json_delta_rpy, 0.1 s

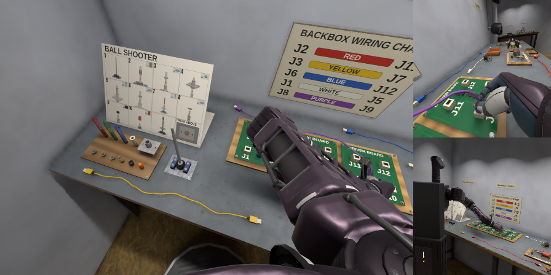R 262 -547 884, 63 -40 -66, -52 -85 2, 0, tips 16 33 104, 15 47 105, 5 37 56, -8 34 50, -18 34 45. Base. Camera 120 -13 1423, 58 -11 -81, -19 -98 0

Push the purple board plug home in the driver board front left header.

{"arm": {"position": {"x": 0.1, "y": -1.0, "z": 2.8}, "thumb": {"thumb_x": 0.0, "thumb_y": 1.3, "thumb_z": 0.1}, "ring": {"ring_x": 0.1, "ring_y": 0.9, "ring_z": -0.8}, "little": {"little_x": -0.6, "little_y": 1.1, "little_z": -1.7}}}
